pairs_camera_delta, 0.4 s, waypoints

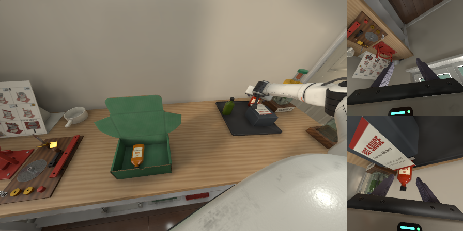R 566 -126 789, 51 2 86, -77 -44 47, 80. L -591 198 81, -67 37 64, -31 65 -69, 80. Base. Head -27 43. Camera 549, 0 -73 -69

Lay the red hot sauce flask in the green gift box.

R: position x=+12 y=+4 z=+23 rotation rx=+0.0 ry=-0.1 rz=+0.5 grip=-40 | L: position x=-1 y=+0 z=+0 | base forward=+0 left=+0 turn_left=+0.0
